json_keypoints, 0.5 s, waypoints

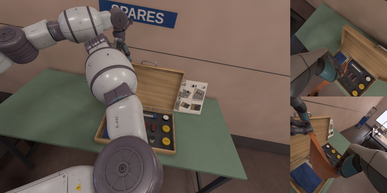R 726 -221 456, -8 11 -99, 64 -76 -14, 0, tips 21 51 154, 30 64 155, 8 60 154. L 903 -137 502, 13 -66 -74, 14 -73 67, 0, tips 21 -54 152, 31 -67 156, 7 -52 149. Base. Camera 296 -562 928, 67 31 -67, 52 -84 13
{"right": {"points": [735.6, -234.3, 574.6, 719.3, -213.5, 457.1, 732.1, -228.6, 454.4], "thumb": [21.3, 50.8, 154.0], "index": [30.4, 64.1, 155.4], "middle": [8.0, 60.2, 154.0]}, "left": {"points": [888.2, -58.3, 591.4, 904.7, -144.6, 509.1, 902.0, -130.0, 495.7], "thumb": [21.4, -54.3, 152.0], "index": [31.3, -66.9, 156.2], "middle": [6.8, -51.5, 149.2]}, "base": [0.0, 0.0, 0.000]}

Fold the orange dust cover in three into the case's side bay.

{"right": {"points": [735.3, -233.4, 575.1, 718.7, -212.5, 457.6, 731.9, -228.0, 454.8], "thumb": [26.8, 92.0, 133.8], "index": [28.0, 36.3, 142.3], "middle": [6.7, 47.7, 147.6]}, "left": {"points": [889.2, -58.3, 591.7, 904.8, -144.8, 509.3, 902.0, -129.8, 495.6], "thumb": [26.8, -88.3, 134.2], "index": [27.5, -34.6, 141.5], "middle": [6.8, -49.0, 147.4]}, "base": [-0.2, -0.1, 0.001]}
